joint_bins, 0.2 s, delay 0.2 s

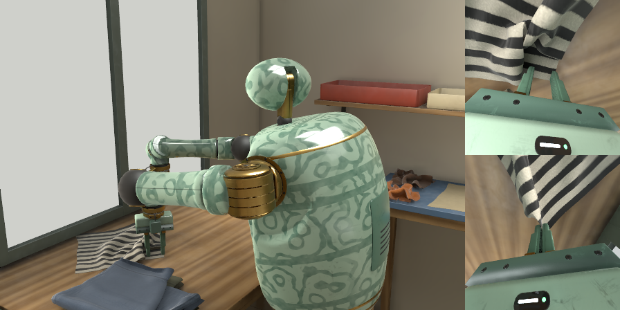R joints 90 24 -73 57 109 -111 -36, 663 -216 85, 1 0 -100, 97 22 1, 2. L joints 98 0 -107 66 115 -86 44, 555 -25 18, 0 0 -100, -74 -68 0, 33. Torso joints 203. Base. Camera -301 1124 685, 44 -86 -25, -89 -45 -1

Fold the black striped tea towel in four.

128 128 128 128 128 128 128 0 128 128 128 128 128 128 128 77 128 128 128 128
